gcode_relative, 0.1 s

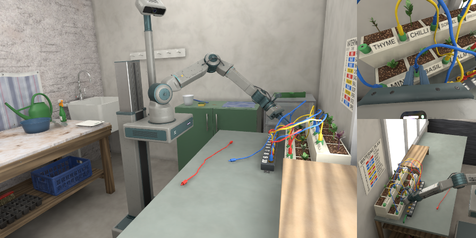R 729 221 113, 73 -26 -64, -34 -94 0, 13. Base. Camera 718 -1151 472, -42 88 -23, 91 42 -6

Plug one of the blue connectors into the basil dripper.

G91 G1 X-0.6 Y0.9 Z-1.2 A-0.3 B-0.6 C0.0 S0.4
